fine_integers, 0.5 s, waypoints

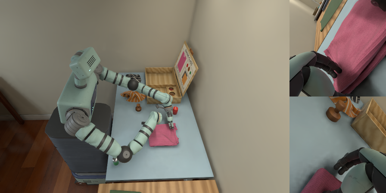R 510 -40 28, -1 -12 -99, 6 99 -12, 44, tips 12 11 104, 18 68 105, 3 67 105. L 650 -36 27, 22 -10 -97, -10 99 -12, 44, tips 13 -11 104, 18 -67 105, 3 -68 105. Base. Camera 421 -772 1042, 3 72 -70, 100 -2 2
51019,-3955,2750,-877,-31305,1889,4415,1227,1080,10412,1798,6774,10512,320,6736,10531,64976,-3571,2707,-1605,29178,-1613,4369,1273,-1124,10423,1810,-6734,10509,332,-6772,10513,0,0,0

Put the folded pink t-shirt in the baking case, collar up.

51091,-3972,2109,-872,-31250,1980,4447,1329,1074,10512,1795,6795,10513,324,6683,10530,64876,-3665,2106,-1610,29171,-1612,4412,1287,-1162,10422,1803,-6684,10512,334,-6787,10514,13,-12,0
